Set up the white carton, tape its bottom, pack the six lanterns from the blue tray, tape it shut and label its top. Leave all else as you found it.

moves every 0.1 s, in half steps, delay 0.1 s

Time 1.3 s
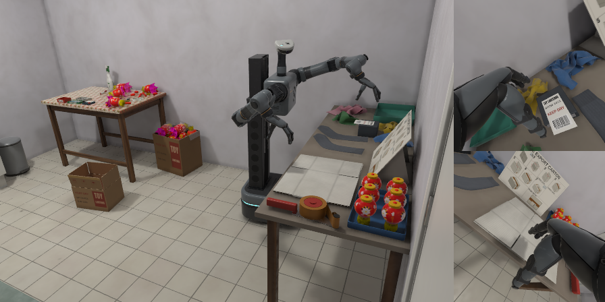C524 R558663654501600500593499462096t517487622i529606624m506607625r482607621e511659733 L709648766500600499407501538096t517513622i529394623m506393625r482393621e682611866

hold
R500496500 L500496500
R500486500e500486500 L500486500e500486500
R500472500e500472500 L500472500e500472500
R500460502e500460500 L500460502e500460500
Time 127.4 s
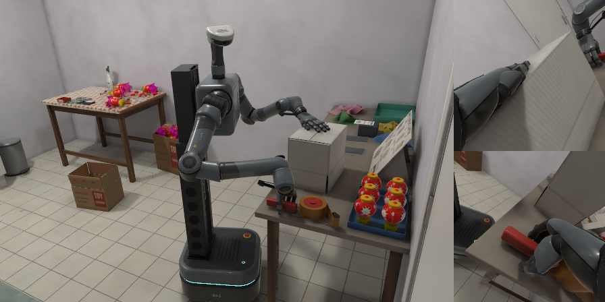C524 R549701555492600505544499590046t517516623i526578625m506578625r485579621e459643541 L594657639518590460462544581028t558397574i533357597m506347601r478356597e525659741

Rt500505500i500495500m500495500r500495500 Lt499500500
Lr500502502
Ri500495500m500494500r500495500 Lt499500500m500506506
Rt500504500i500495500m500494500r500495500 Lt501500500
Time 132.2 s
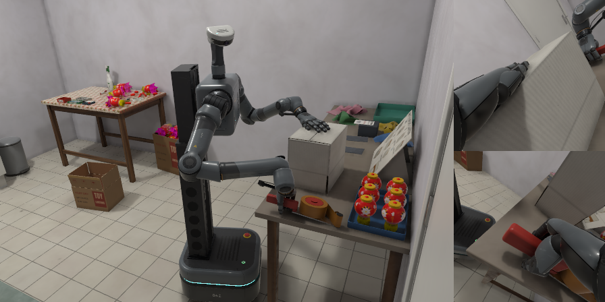C524 R549701555491599505544500590000t514523622i523544618m506531603r488534604e459643541 L594657639518590460462544581027t557396574i533357595m506347601r478355595e525659741

Rt503516498m500495493r500493492 Lt502501500
Rt503517497m500495493r500493492 Lr500502503
Rt502516496m500496493r500494492 Lr500501502
Rt499508497r500494492 Li499504505
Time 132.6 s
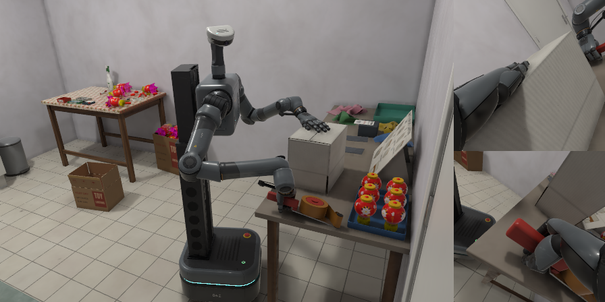C524 R549701555491599505544500590000t518532622i523544618m506531601r489529597e459643541 L595657639518590460462544581027t557396574i533358596m506347601r478356596e525659741

R502498500t498503498m500495493r500494492
R502488500t497499498m500495492r500495491
R502482500t497497499r500495491
R502488500t496495500r500495491
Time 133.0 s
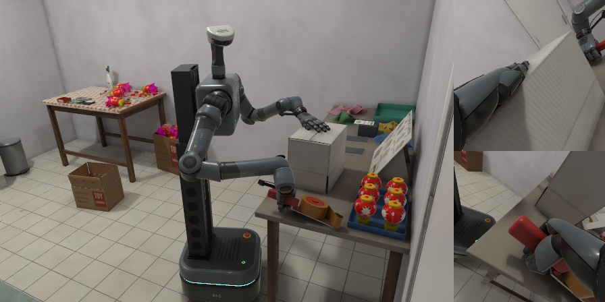C524 R549699555491599505544500590000t517529621i523544618m506530599r489524589e459643541 L595657639518590460462544581027t557396574i533357596m506347601r478355596e525659741

R502496500t496495501r500496491 Lt502501500m500506506r500501502
R502498500t497500501r500497492
Rt498505501m500497494 Li499504505m500506507
Rt499510500i500497497m500502498r500502499 Lt503501500r500503503
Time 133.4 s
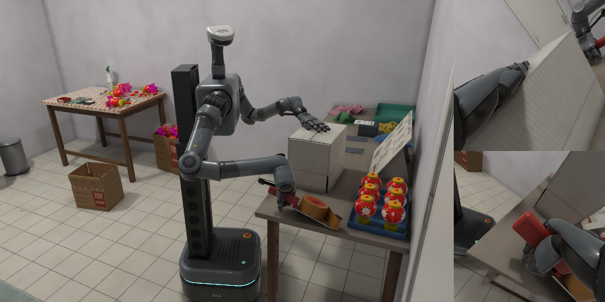C524 R549699555491599505544500590000t516525622i523544618m506529597r489522583e459642541 L595657639518590460462544581028t557397574i533357596m506347601r478355597e525659741

Rt499511500i500494496m500498494r500502498 Lt504501500r500504504
Rt499511499i500493495 Lr500503503
Rt499508498i500494495m500495491 Lt501501500r500501501
Rt499506497m500495492
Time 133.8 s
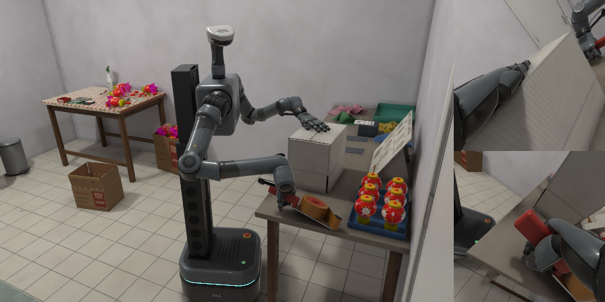C524 R549699555491599505544500590000t517530623i523540614m506531597r489524583e459642541 L595657639519590460462544581028t559397574i533357597m506347602r478356597e525659741

Rt498504496m500496492r500501498 Lt500500501
Rt498502496i500495496 Lt502501500m500506506
Ri500495495m500497493
Rm500498494 Lt500500501
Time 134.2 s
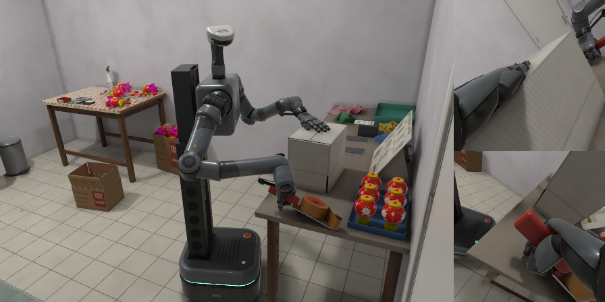C524 R549699555491599505545500590000t516527620i523538612m506529592r489525582e459642541 L594657639519590460462544581028t559398574i533357597m506347602r478355597e525659741

Rt498503500i500496496m500499495
Ri500496495m500499495
Rm500500495 Lt499499500i499503504
Ri500496496
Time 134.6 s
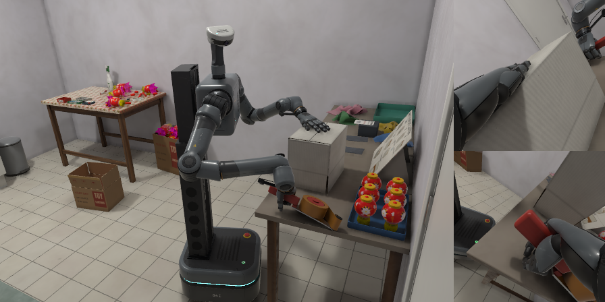C524 R549699555491599505545500590000t514527621i523536608m506528586r489525582e459642541 L594657639518590460462544581028t559398575i533357597m506347602r478355597e525659741

Ri500499497m500502497r500501497 Lt500500499i499503503m500505506
Rt501504499i500497496m500500496r500499495 Lt499499500i499506506r500502502
Ri500497496m500500496r500499495 Li499505505
Rt501504499i500496495m500500496 Li499504504m500505505
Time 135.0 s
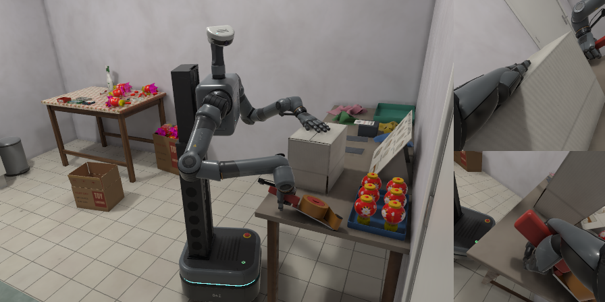C524 R549699555491599505545500590000t514528620i523535606m506529581r489525581e459642541 L595657639519590460462544581028t560397574i533357597m506347602r478356597e525659741

Rt501505499m500501497 Lt498499500m500504504
Rt501504499i500497495m500501497 Lt499500500
Rt501503499i500497495m500501497 Lm500506506
Rt501501499m500501497 Lt499500500
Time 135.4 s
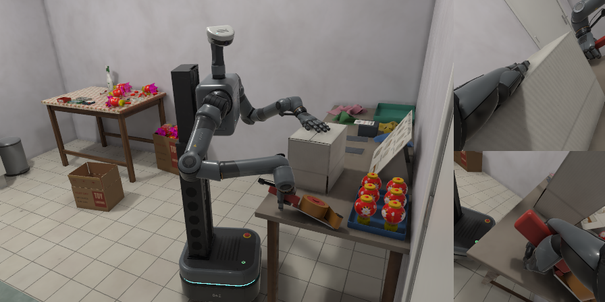C524 R549699555491599505544500590000t514529620i523533602m506530579r489525580e459642541 L595657639519590460462544581028t557397574i533357596m506347601r478355597e525659741

Ri500497495
Rt500500499 Lt499499500
Ri500498496
hold
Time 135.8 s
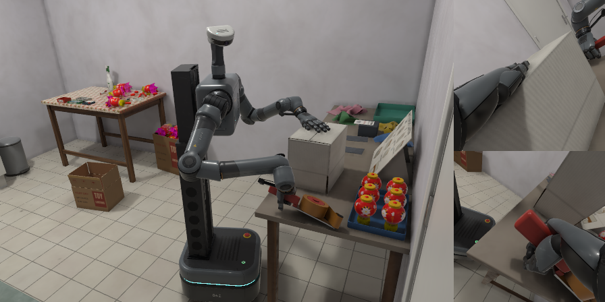C524 R549699555491599505545500590000t514529619i523530597m506530579r489525580e459642541 L595657639519590460462544581027t557396574i533357596m506347601r478356597e525659741

Lt500500501r500502503
Rt501509501i500501498m500501497r500502498
Rt503515499i500500497r500501496 Lt501501500
Rt504521495i500499497 Lt498500500r500501501
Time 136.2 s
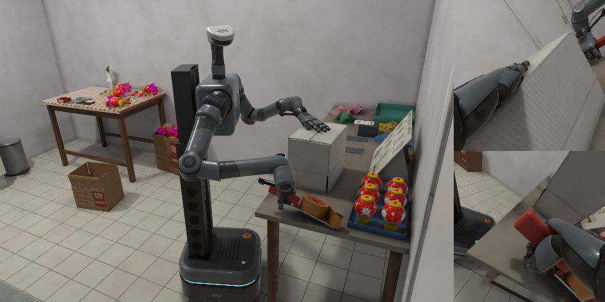C524 R549699555491599505545500590000t514533620i523532596m506530578r488526579e459642541 L595657639519590460462544581027t557397574i533357596m506347601r478355597e525659741

Rt505522492i500497495 Lt501500500r500502502
Rt506522492i500496494r500499497 Lt499500500r500501501
Rt506521492i500496493 Lm500505506r500502501
Rt506519493i500495493 Lt501500500r500502502
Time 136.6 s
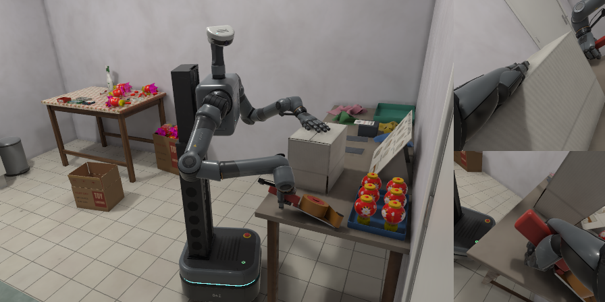C524 R549699555491599505544500590000t515539618i523535596m506531578r488526579e459642541 L595657639519590460462544581027t556396574i533357596m506347601r478355597e525659741

Ri500495492m500500497r500499496 Lt499500500r500503502
Rt505517494 Lt501500500r500503503
Lt502501500
Lt502500500r500502502
Lt502501500
hold
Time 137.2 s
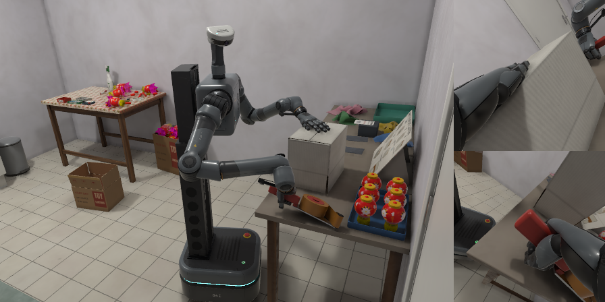C524 R549699555491599505544500590000t516540618i523536594m506531578r488526579e459642541 L595657639519590460462544581028t559397574i533357596m506347601r478356596e525659741

Rt503510499i500495492m500501496r500501497 Lt502501500r500501502
Rt504516497r500500495 Lt499500500
Rt504517496 Lm500505505r500502503
Rm500500496 Lr501503504
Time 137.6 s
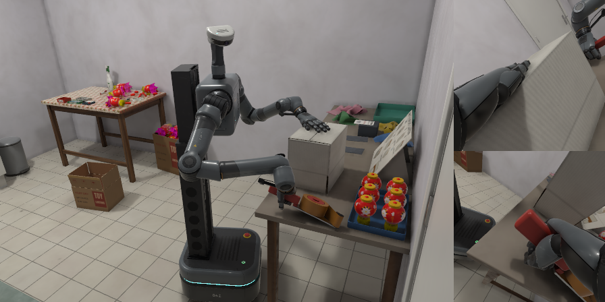C524 R549699555490599505544500590000t515539620i523537594m506532578r488527579e459642541 L595657639519590460462544581028t558397574i533357596m506347601r478356597e525659741

Rt505518494i500495493 Lt499499500
Lt500500501m500505506
Lr500502503
hold
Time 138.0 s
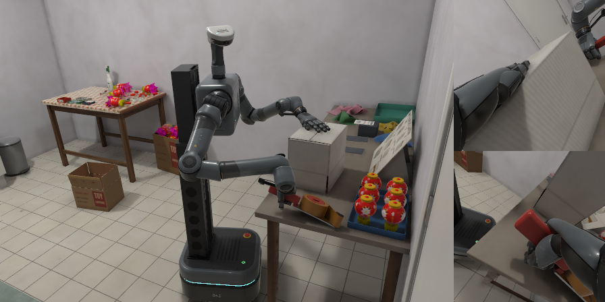C524 R549699555490599505544500590000t515539620i523538594m506532578r488527579e459642541 L594657639519590460462544581028t559397574i533357596m506347602r478356597e525659741

Lt501500500m500505505r500501502
Lm500504504r500502502
Lt500500499
Lt499500500m500505505r501503503
Lr500502501
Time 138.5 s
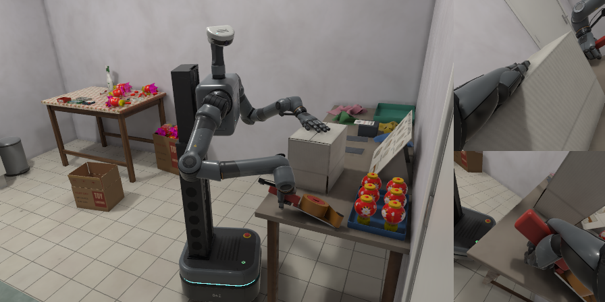C524 R549699555490599505544500590000t515539620i523538594m506532578r488527579e459642541 L595657639519590460462544581028t558397574i533357596m506347601r478356598e525659741

Rt503512498i500495493r500500496
Rt505519494m500500495r500499494 Lt499500500i499503504r500501500
Lr500501500
Ri500495493 Lt501500500r500501500
Lt502500500r500501499
Ri500495493 Li499502503r500500498
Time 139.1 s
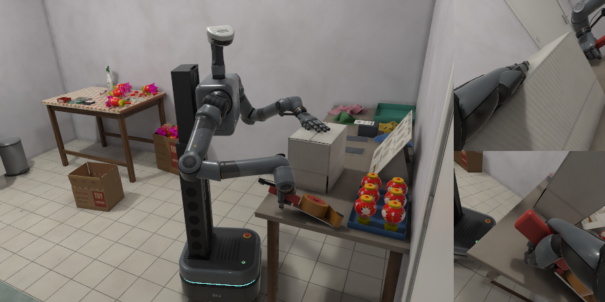C524 R549699555490599505544500590000t515539620i524538593m506532578r488527579e459642541 L595657639519590460462544581028t558397574i533357597m506348602r478356598e525659741

Lt499500500m500504504r500499497
Lt499500500i499504504r500499496
Li499506507r500498495
Li499505506r500498494
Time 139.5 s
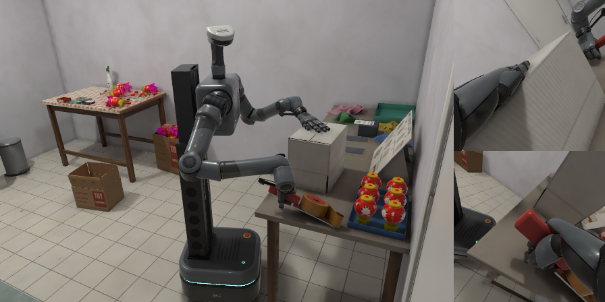C524 R549699555490599505544500590000t515540620i524538593m506532578r488527579e459642541 L595657639519590460462544581028t558397574i533357596m506347601r478355596e525659741

Lt499500500i499504504m500505506r500500499
Lt499499500i499506507r500501503
Lt501500500i499507507r500503505
Rt503511498i500495493m500500495r500500496 Lt499500500i499503503r500502504
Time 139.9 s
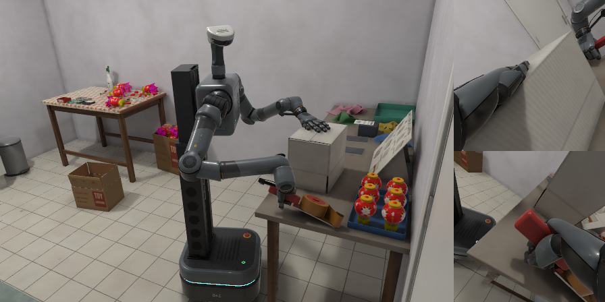C524 R549699555490599505544500590000t515540620i524538593m506532578r488527579e459642541 L595657639518590460462544581028t557396574i533357597m506347601r478354594e525659741

Rt505519494r500499494 Lt500500501i499505505r500501502
Li499503503
Ri500495493
hold
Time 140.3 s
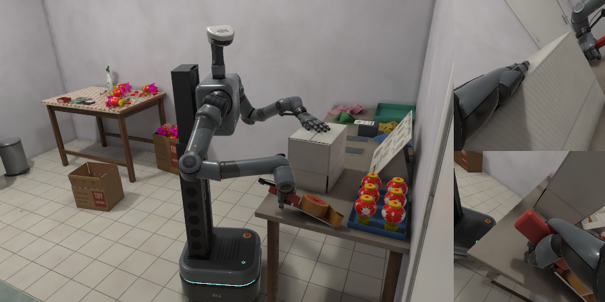C524 R549699555490599505544500590000t515540621i524538592m506533578r488527579e459642541 L594657639518590460462544581028t558397574i533357596m506347601r478355596e525659741

hold
Lm500506506r500501502
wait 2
Lt501500500r500504504
Lr501504504
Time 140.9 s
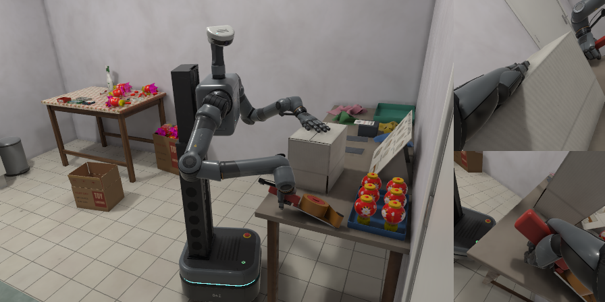C524 R549699555490599505544500590000t515540621i524538592m506533578r488527579e459642541 L594657639518590460462544581028t558397574i533357596m506347601r478355597e525659741

Li499504504r500503503
Lt502501500r500501501
Rt503513497i500495493r500500495 Lt501500500
Rt505520493m500500494r500499493
Lm500506506
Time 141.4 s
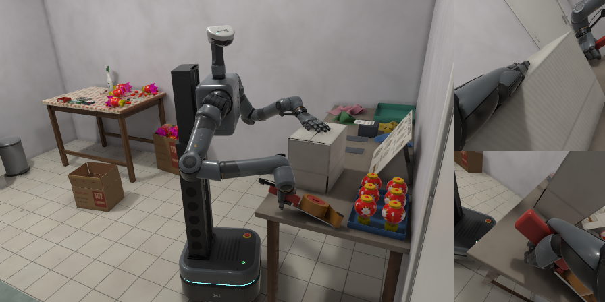C524 R549699555490599505544500590000t515540621i524538592m506533578r488528579e459642541 L595657639518590460462544581028t559397574i533357596m506347601r478355596e525659741

Lt499500500i499504505r500502502
Lm500506507
Lt501500500
Lt501500500
hold
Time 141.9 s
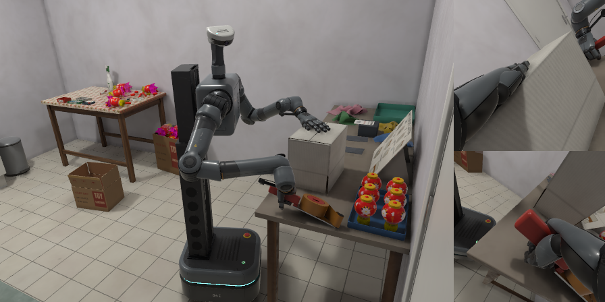C524 R549699555490599505544500590000t515540620i524539592m506533578r488528579e459642541 L595657639518590460462544581028t558397574i533357596m506347601r478355596e525659741

Lr500502502
Lt501501500
hold
hold
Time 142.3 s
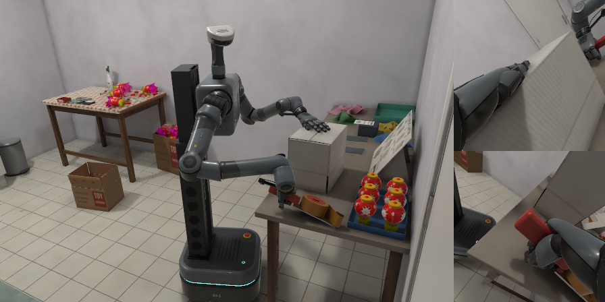C524 R549699555490599505544500590000t515540620i524539592m506533578r488528579e459642541 L595657639519590460462544581028t558397574i533357596m506347601r478356597e525659741

Rt503512497i500495493m500500495r500500495 Lt500500501r500503503
Rt505519493m500499494r500499493 Lt502501500
Lt500500501
Rt505520493r500498493 Lt500500499r500503504
Lt499500500
Ri500496493 Li499504504
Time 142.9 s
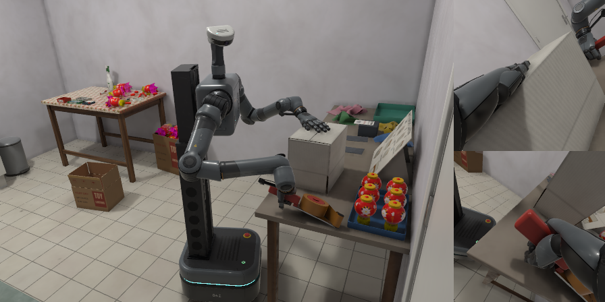C524 R549699555490599505544500590000t516541620i524539591m506533578r488528578e459642541 L595657639519590460462544581028t558397574i533357597m506347602r478356597e525659741

Lt499500500i499504504r500502503
Lt502501500i499504504
Li499504504r500501501
Lt503501500i499504504m500506506r501505505
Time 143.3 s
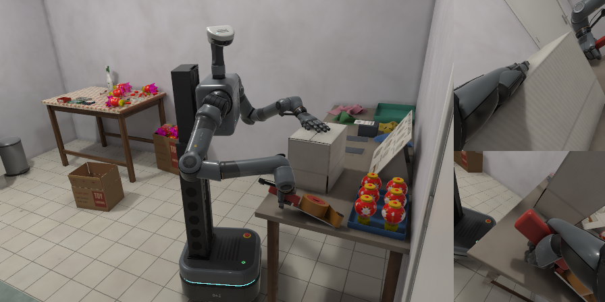C524 R549699555490599505544500590000t516542620i524539591m506533578r488528578e459642541 L595657639519590460462544581028t557397574i533358596m506347602r478356597e525659741

Lt503501500
Li499504505r500502502
Rt502508499i500496493m500501496r500501496
Rt505518493m500500494r500499493 Lt501500500m500505505r500502501
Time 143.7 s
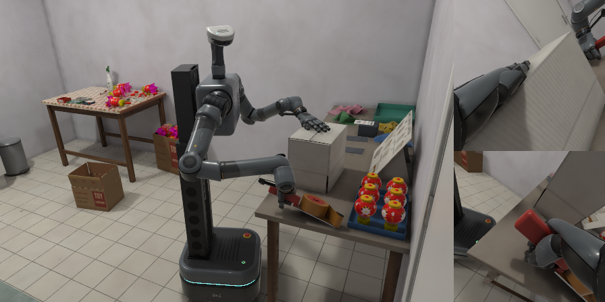C524 R549699555490599505544500590000t516541620i524539590m506533578r488528579e459642541 L595657639519590460462544581028t559397574i533357597m506348602r478356597e525659741

Ri500496493 Li499504504
Ri500496493m500499494r500498493 Lt499500500i499504504
Rt504517494i500496493 Lt497499500i499504504r500501502
Rt503516495i500496493 Lt496499500r500501501
Rt503515495 Lt499500500r500502502
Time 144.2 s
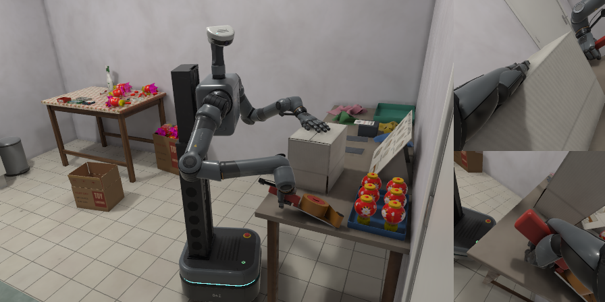C524 R549699555490599505544500590000t516543619i524538585m506533578r488528579e459642541 L595657639519590460462544581028t557397574i533357596m506347601r478356596e525659741

Lr500502503
Lr500502502
Lr501503504
Lt499500501r500502503
Lm500505506r500503503
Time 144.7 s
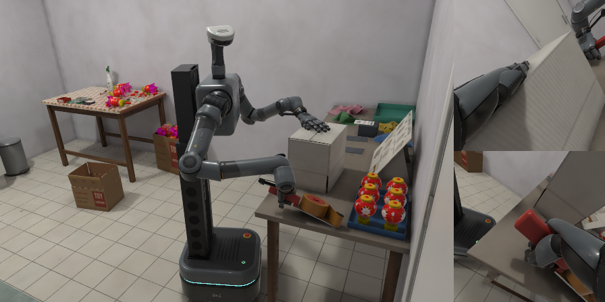C524 R549699555490599505544500590000t516543619i524538584m506533578r488528579e459642541 L595657639519590460462544581028t557397574i533357596m506347601r478356597e525659741

Lr500502503
Rt501506499i500497493m500501496r500500496 Li499504505
Rt503517494m500499494r500498493
Ri500497493 Lt498499500
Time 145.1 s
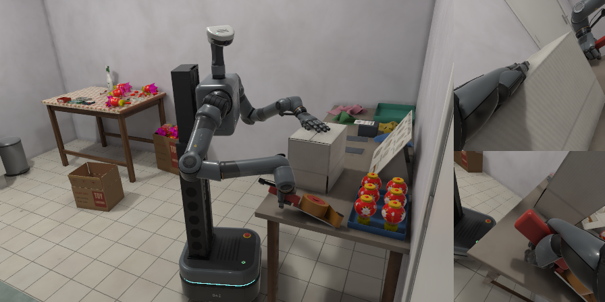C524 R549699555490599505544500590000t516543619i524537579m506533578r488528579e459642541 L594657639519590460462544581028t557397574i533357597m506347602r478356597e525659741

Ri500498494 Lr501506505
Ri500498494 Li499504504r500502501
Ri500499494 Lt497499500r501504503
Rt503515495i500498493 Lr500502501
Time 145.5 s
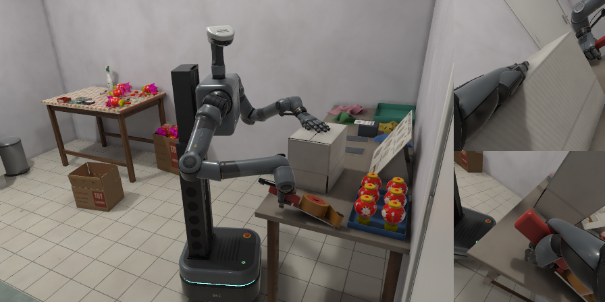C524 R549699555490599505544500590000t517545619i524536576m506533578r488528578e459642541 L595657639519590460462544581027t555396574i533357597m506347602r478356597e525659741

hold
Lr500501501
Lr500500501
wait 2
R496480503 Lr501502503
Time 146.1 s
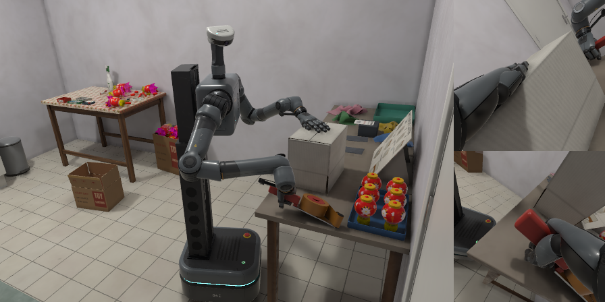C524 R549699555490599505544500590000t517544619i524536576m506533578r488528578e459642541 L594657639519590460462544581027t555396574i533357596m506347601r478355596e525659741

R491458505 Lt498499499m500505505
R485428508
R481402511
R485384510 Lt499500500i499504505
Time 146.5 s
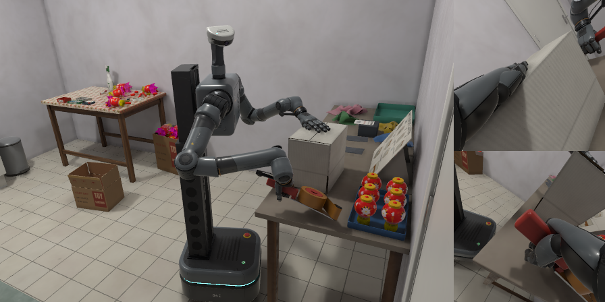C524 R545685556490599505544500590000t517544619i524536576m506533578r488528578e455638540 L595657639519590460462544581026t553395573i533357596m506347601r478355597e525659741

R491376507 Li499504505
R497372506 Li499504505m500506506
R506374511502500502500 Lt500500501
R519378522507502507500 Li499504504r501502502
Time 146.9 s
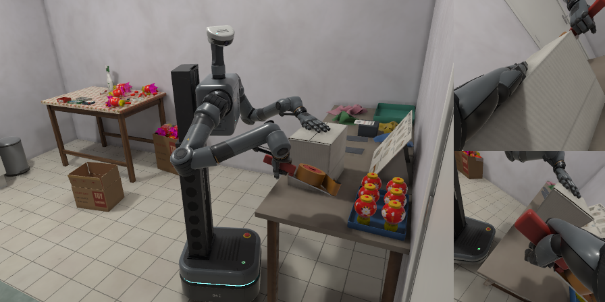C524 R544658558490599505544500590000t517544619i524536576m506533578r488528578e456633536 L595657639519590460462544581027t553395573i533357596m506347601r478355597e525659741

R531388534512502513500 Li499504505
R545396546516502516500 Li499504504m500506507
R552398557519504520500e589442460 Li499504504r501503503
R555402561519504522500 Lt498500500i499505505
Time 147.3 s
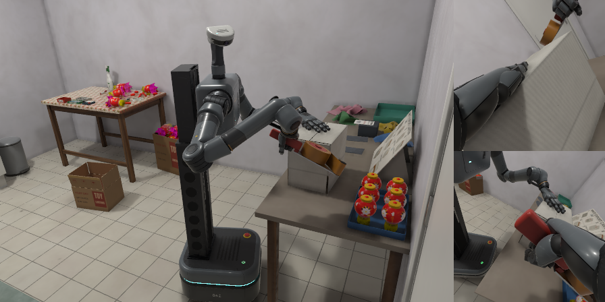C524 R551636568477596516546496589000t517544619i524536576m506533578r488528578e473624527 L595657639519590460462544581027t554395574i533357596m506347601r478356597e525659741

R557402561521504523500 Li499504504
R557402563523506523500 Lt500501500
R559404563523506521500 Lt501500500
R559406565521506521500 Lt501500500
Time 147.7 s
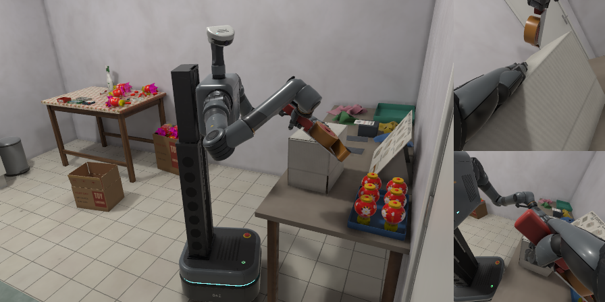C524 R562615582460586531550492586000t517544619i524536576m506533578r488527578e493611524 L595657639519590460462544581027t552396574i533357596m506347602r478356597e525659741

R562408566521506523500 Li499504505
R562412570523506523500
R562414572525506523500 Lr501503503
R565418574526506525500
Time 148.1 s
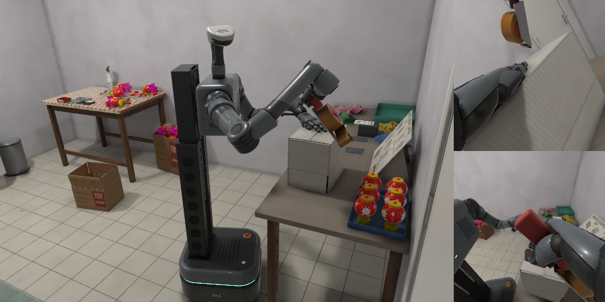C524 R574595597446570546555488583000t517544619i524536576m506533578r488527578e515609529 L595657639519590460462544581027t553395574i533357596m506347602r478356597e525659741

R565422576526506527500 Lr501503504
R565426578526506527500 Li499504504
R568428582526506527500 Li499504504m500506506
R570434583526506529500 Li499504504r501503503
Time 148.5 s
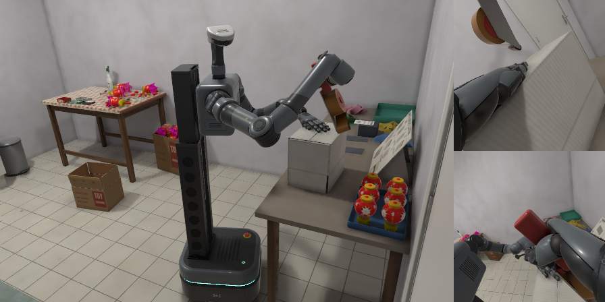C524 R587578614434547559560486579000t517545619i524536576m506533578r488527577e533608540 L595657639519590460462544581026t553395574i533357596m506347602r478356597e525659741

R570438585526506529500
R568442584526508529500e556492559 Lr501502503
R561448576524508527500e546488552
R546462558519506520500
